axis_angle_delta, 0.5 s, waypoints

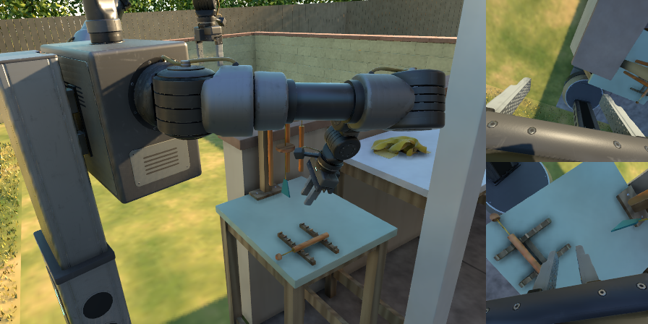R 475 -173 130, -12 43 -90, 55 78 30, 29. L 530 346 470, 0 0 -100, 0 -100 0, 110. Base. Camera -205 -739 631, 57 72 -40, 77 -64 -5

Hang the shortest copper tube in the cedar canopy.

right position: -6.0 -5.2 -6.2; rotation: -0.69 -0.34 0.64 34.7
left position: 0.0 0.0 0.0
base: 0.0 0.0 0.0
